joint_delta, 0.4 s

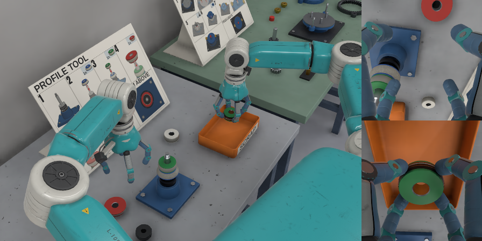R joints 75 72 -69 93 -86 87 68, 495 -373 87, 0 0 -100, -85 53 0, 43, tips 0 -28 122, 27 0 122, 0 28 122, -29 0 123. L joints 107 28 -87 73 -69 84 127, 500 31 156, -1 0 -100, 44 90 -1, 82, tips 0 47 123, 47 0 123, 0 -48 123, -48 0 123. Torso joints 409. Base. Camera -130 463 950, 54 -53 -65, -70 -71 0

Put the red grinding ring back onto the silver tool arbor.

R500500500501500500501486t500510496i484499494m500483493r518498493 L428523448526455421475501t500500500i500500500m500500500r500500500 T501 B500500500
